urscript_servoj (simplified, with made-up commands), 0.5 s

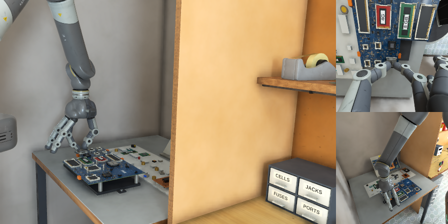R joints 9 32 12 118 -22 36 -147, 528 14 76, 0 0 -100, -86 50 0, 4, tips 0 -14 176, 30 111 167, 0 13 178, -30 111 167. Torso joints 778. Base. Camera -464 -777 437, 90 40 -18, 41 -91 4
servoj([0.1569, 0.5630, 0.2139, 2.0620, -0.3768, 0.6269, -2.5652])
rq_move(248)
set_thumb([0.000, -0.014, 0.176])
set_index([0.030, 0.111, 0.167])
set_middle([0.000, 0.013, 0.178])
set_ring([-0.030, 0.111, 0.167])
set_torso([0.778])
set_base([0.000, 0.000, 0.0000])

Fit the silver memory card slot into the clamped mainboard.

servoj([0.1489, 0.5948, 0.2053, 2.0554, -0.3811, 0.5991, -2.5472])
rq_move(255)
set_thumb([0.000, -0.011, 0.174])
set_middle([0.000, 0.008, 0.176])
set_base([0.000, 0.000, -0.0002])
